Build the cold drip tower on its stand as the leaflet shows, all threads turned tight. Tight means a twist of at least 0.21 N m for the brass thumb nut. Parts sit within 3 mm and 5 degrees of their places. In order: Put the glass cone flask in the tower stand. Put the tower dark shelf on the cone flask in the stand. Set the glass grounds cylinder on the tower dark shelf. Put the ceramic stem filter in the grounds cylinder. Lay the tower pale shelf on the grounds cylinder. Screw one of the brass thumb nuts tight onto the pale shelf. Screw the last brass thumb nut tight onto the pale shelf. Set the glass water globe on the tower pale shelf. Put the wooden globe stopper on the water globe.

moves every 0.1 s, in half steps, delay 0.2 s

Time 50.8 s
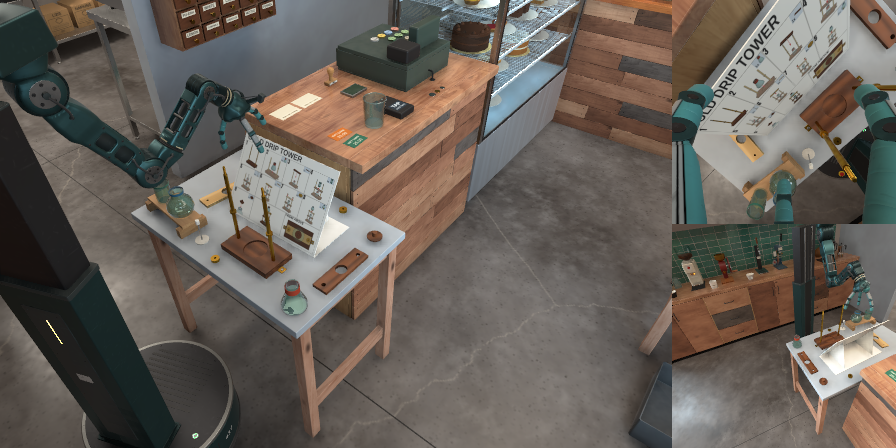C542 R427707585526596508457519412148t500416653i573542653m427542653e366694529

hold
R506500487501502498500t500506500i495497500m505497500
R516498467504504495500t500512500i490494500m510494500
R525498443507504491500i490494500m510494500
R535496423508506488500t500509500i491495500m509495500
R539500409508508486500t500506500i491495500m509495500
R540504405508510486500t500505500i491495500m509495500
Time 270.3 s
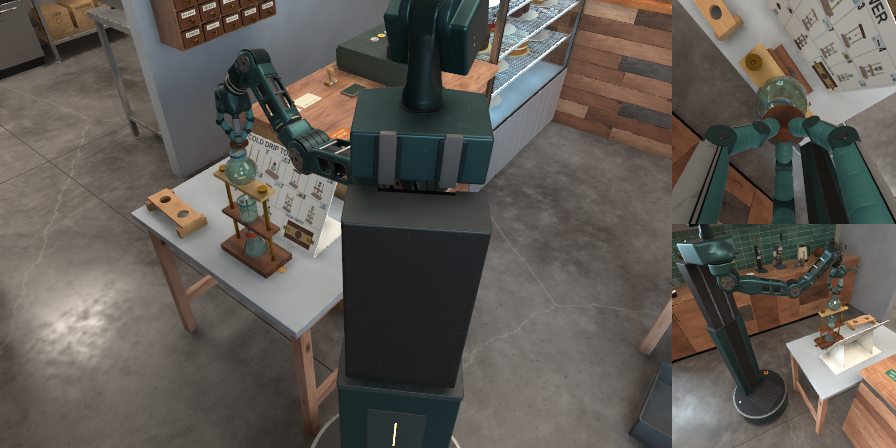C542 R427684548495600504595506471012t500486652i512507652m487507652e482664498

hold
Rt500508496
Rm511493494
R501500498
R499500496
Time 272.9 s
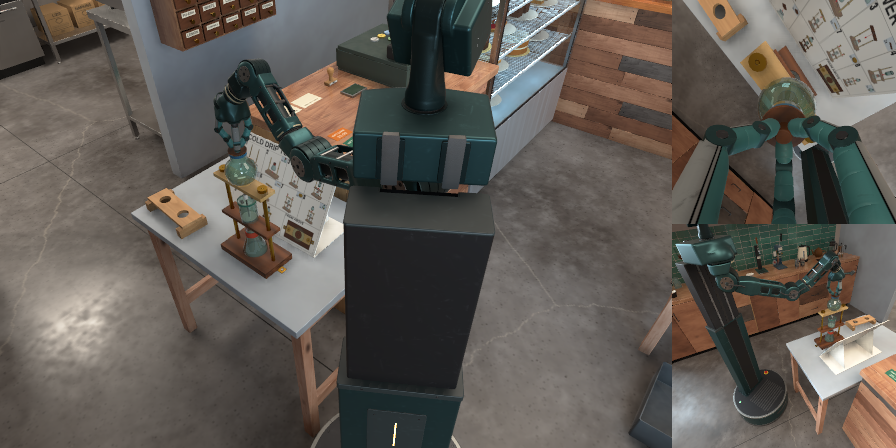C542 R426689547493600507596509473011t500486651i512507652m488507651e483668496

R500540500
R499546502
R498550501
R498554501
R498560501
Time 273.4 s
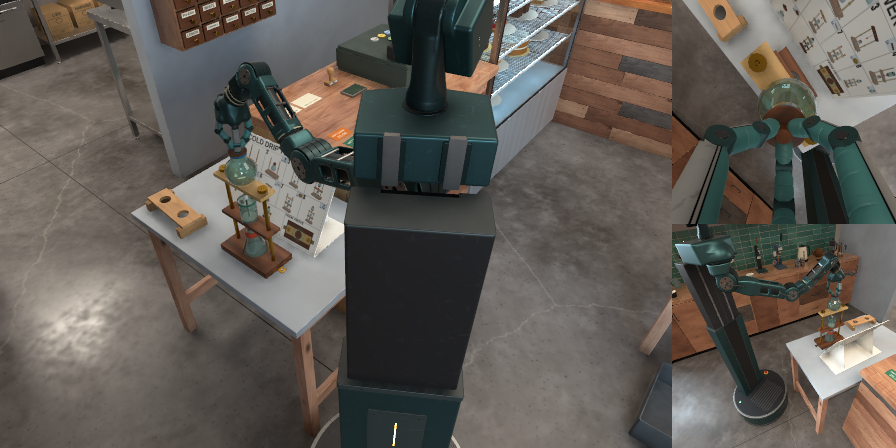C542 R426690547492599507596510473011t500486652i512507651m488507651e483669496

R491508508498500499500
hold
R491510510500500500500
hold
hold
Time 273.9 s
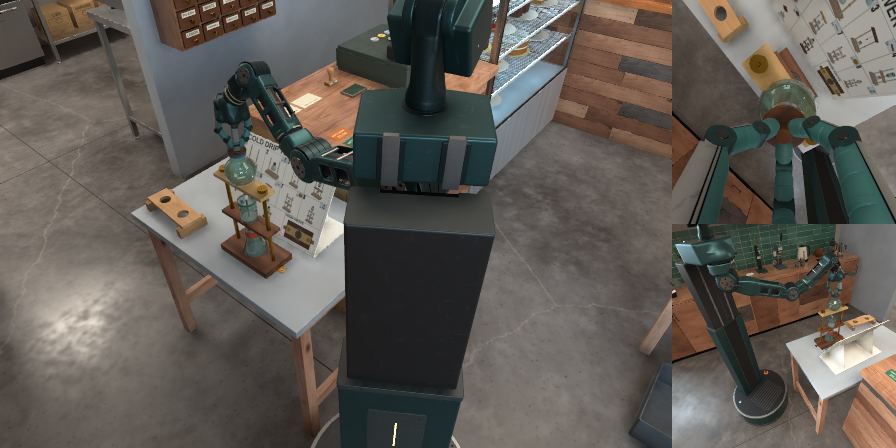C542 R425689548492599507596510473011t500486652i512507651m488507651e483668496

hold
hold
R499512502
R502512499
hold
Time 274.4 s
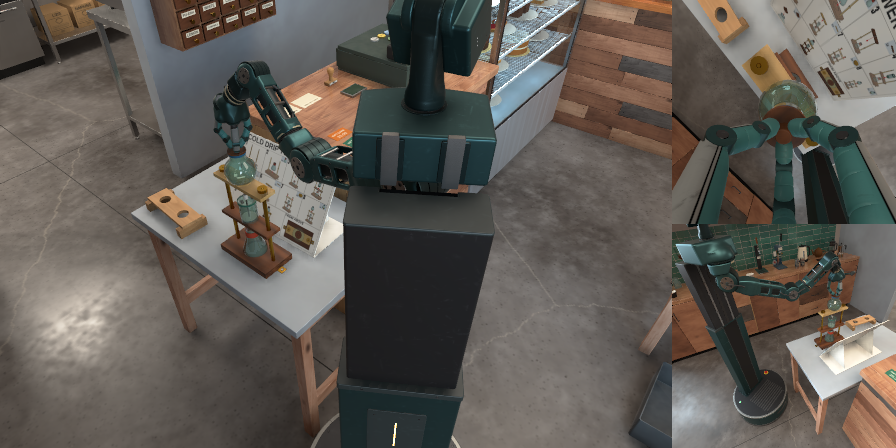C542 R425689548492599508596510473011t500486652i512507652m488507651e483668496

hold
hold
R499506502t500507497i490495495m509495496
R499504502t500499500i499500500m501500500
R499502502i501500500m499500500
R499496502t500498500i501501500m499501500
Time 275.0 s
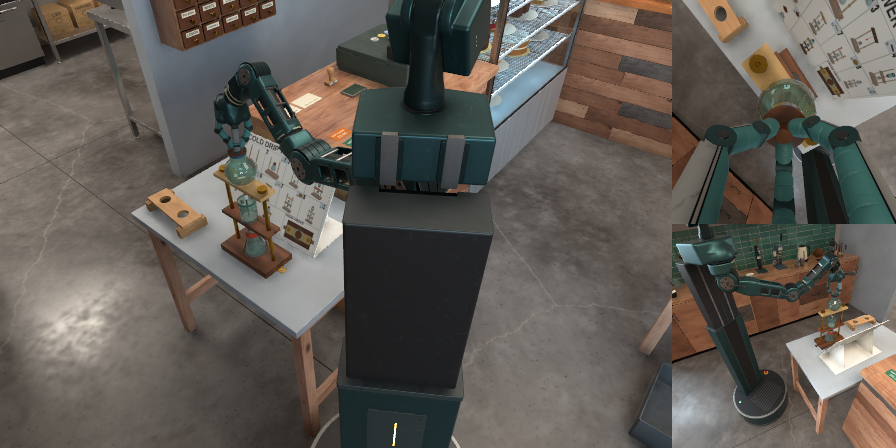C542 R426689547492599508596510473012t500486652i512507652m487507651e483669496

R499480502t500498500i502501500m498501500
R500460500501500502500t500498500i502501500
R506454493509498507500t500492500i508505500m492505500
R513458485515496513500t500486500i513507500m487508500
R521460477520496518500t500482500i516509500m483510501
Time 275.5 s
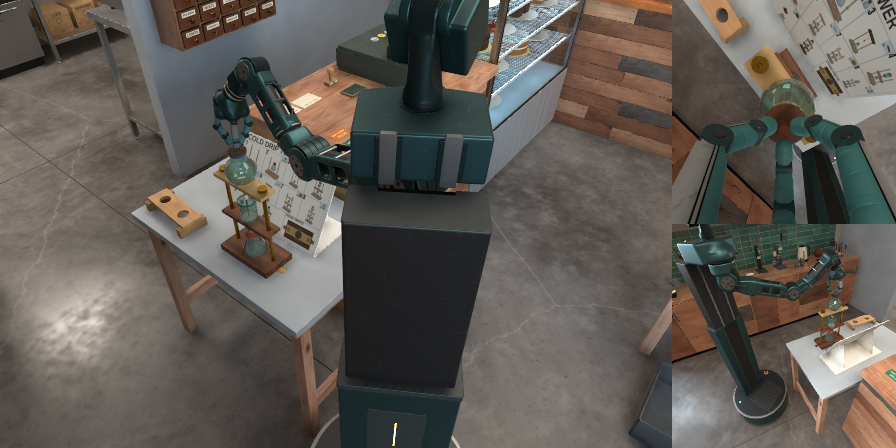C542 R426685548492599508596510473018t500482652i514508652m485509652e482667496

R527458470523496521500t500486500i514508501
R535462464523496521500
R538466461521498521500
R535474464518498516500
R527482472514498510500t500499500
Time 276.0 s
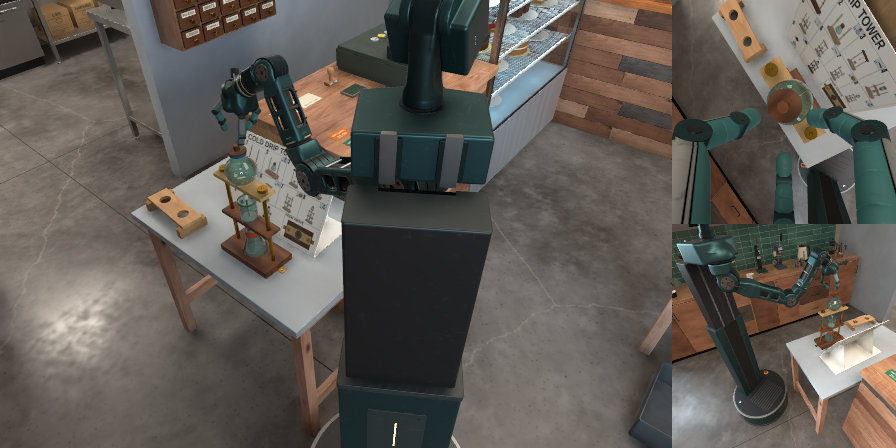C542 R431674542475594525593530480057t500463652i532518653m468519652e487678493

R515490485
hold
R500500500500500500500
hold
hold
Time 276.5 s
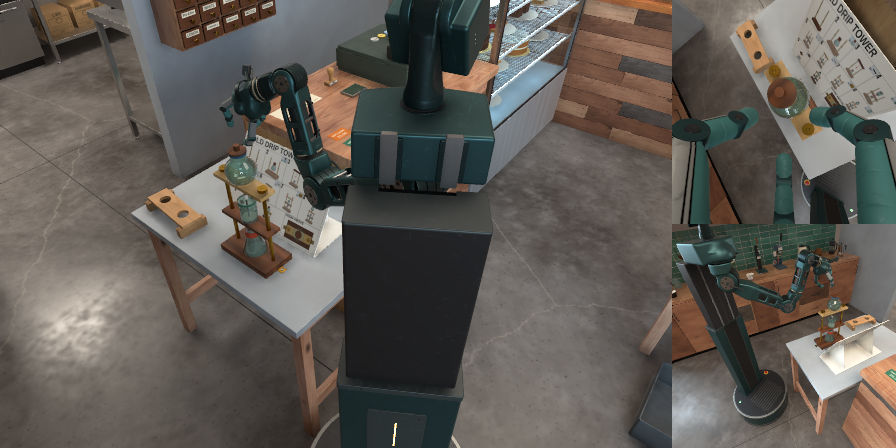C542 R437669536467588534590540485060t500462652i533519653m467519652e490685491

hold
hold
hold
hold
hold
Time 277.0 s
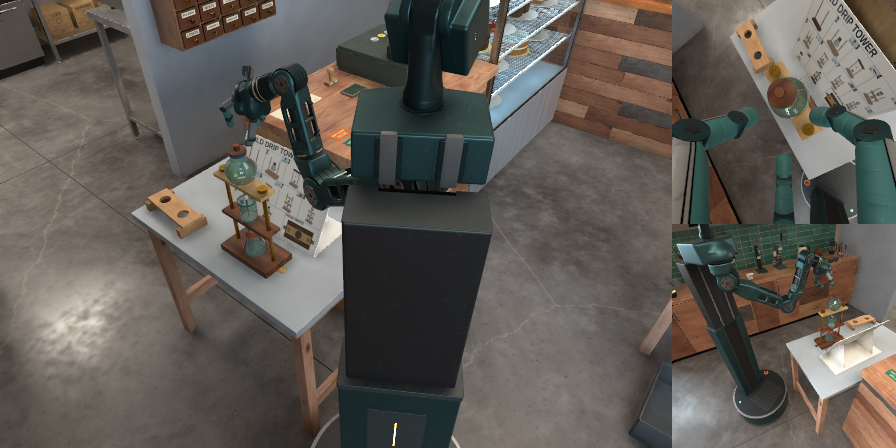C542 R437669536467588534590540485060t500462652i533519653m467519652e490685490

hold
hold
hold
hold
hold
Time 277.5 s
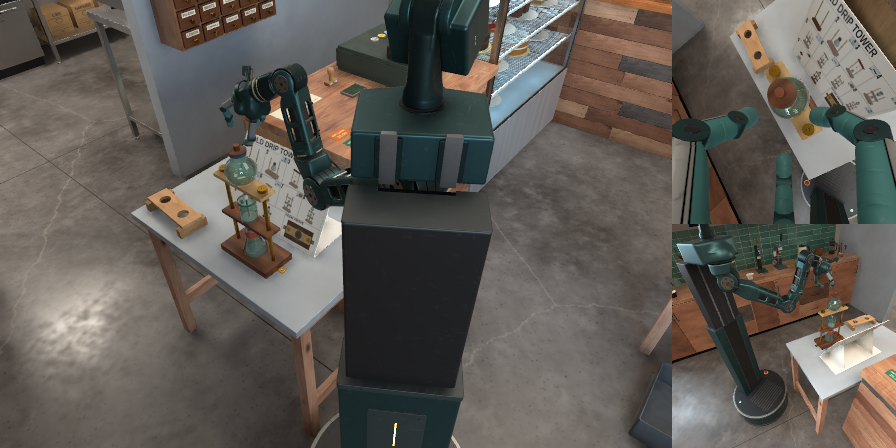C542 R437669536467588534590540485060t500462652i533519653m467519652e490685490

done
